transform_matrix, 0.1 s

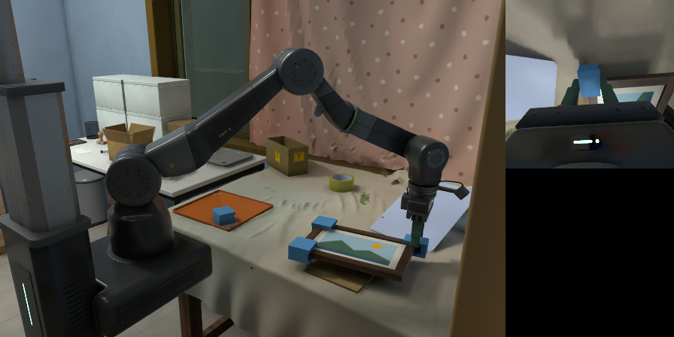R 528 -500 76, 1 1 -100, -99 -13 -1, 39. Base. Camera -461 -758 572, 74 59 -31, 62 -79 -2
matrix: 0.135 -0.991 0.010 0.528 -0.991 -0.135 0.006 -0.500 -0.005 -0.010 -1.000 0.076; gripper: 0.039
base: 0.000 0.000 0.000

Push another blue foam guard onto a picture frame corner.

matrix: 0.135 -0.991 0.010 0.524 -0.991 -0.135 0.006 -0.488 -0.005 -0.011 -1.000 0.076; gripper: 0.036
